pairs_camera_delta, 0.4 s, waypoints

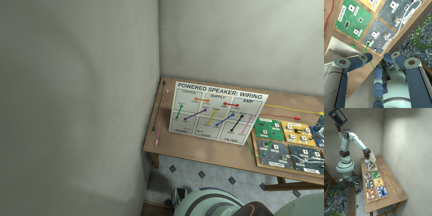R 597 99 517, 0 54 84, -11 84 -54, 27, tips 0 -21 147, 18 11 147, -19 11 147. Base. Camera 754, 0 -54 -84

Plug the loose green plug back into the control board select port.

position x=+0 y=+0 z=+0 rotation rx=-0.1 ry=-0.1 rz=+0.1 grip=-1 thumb thumb_x=+0 thumb_y=+1 thumb_z=-1 index index_x=+0 index_y=+0 index_z=-1 middle middle_x=+0 middle_y=+0 middle_z=+0 | base forward=-19 left=+0 turn_left=+0.0
